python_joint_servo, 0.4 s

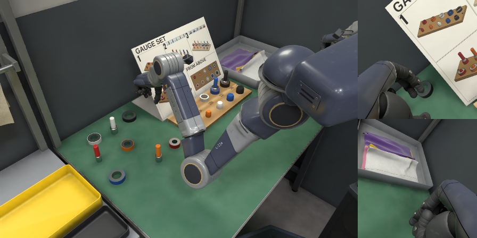R joints -11 37 40 122 -4 -113 -31, 450 -298 1032, 9 0 -100, 99 -4 9, 0, tips 21 44 80, 17 48 124, 6 43 74, -10 40 66, -22 39 60. L joints 59 36 -36 106 23 -91 10, 495 397 996, 11 -2 -99, -94 -33 -9, 31, tips 15 -24 124, 24 -70 125, 7 -70 125, -10 -41 65, -22 -39 59. Torso joints 604. Base. Camera -311 602 1602, 71 -27 -65, -36 -93 0
right.servo_j([-0.196, 0.645, 0.697, 2.131, -0.073, -1.970, -0.543])
right.gripper.move(0.000)
right.move_thumb(0.021, 0.044, 0.080)
right.move_index(0.017, 0.048, 0.124)
right.move_middle(0.006, 0.043, 0.074)
right.move_ring(-0.010, 0.040, 0.066)
right.move_little(-0.022, 0.039, 0.060)
left.servo_j([1.028, 0.633, -0.625, 1.856, 0.406, -1.591, 0.177])
left.gripper.move(0.031)
left.move_thumb(0.015, -0.024, 0.124)
left.move_index(0.024, -0.070, 0.125)
left.move_middle(0.007, -0.070, 0.125)
left.move_ring(-0.010, -0.041, 0.065)
left.move_little(-0.022, -0.039, 0.059)
torso.move(0.604)
base.move(0.000, 0.000, 0.000)

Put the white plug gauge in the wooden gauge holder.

right.servo_j([-0.197, 0.643, 0.698, 2.132, -0.072, -1.968, -0.543])
right.move_thumb(0.021, 0.044, 0.081)
right.move_index(0.017, 0.047, 0.124)
right.move_little(-0.023, 0.039, 0.060)
left.servo_j([1.029, 0.759, -0.565, 1.587, 0.353, -1.491, 0.186])
left.move_index(0.024, -0.071, 0.125)
left.move_little(-0.022, -0.039, 0.060)
